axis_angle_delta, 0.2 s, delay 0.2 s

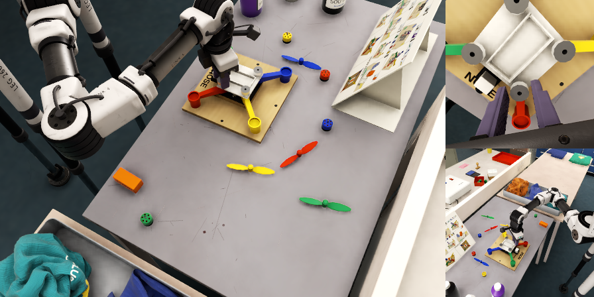R 599 102 86, 0 0 -100, 83 -56 0, 29. Base. Camera 965 -440 896, -29 40 -87, 87 48 -7

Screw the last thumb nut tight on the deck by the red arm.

position: 0.0 0.0 0.0; rotation: 0.00 0.00 1.00 18.3; gripper: 0.0
base: 0.0 0.0 0.0
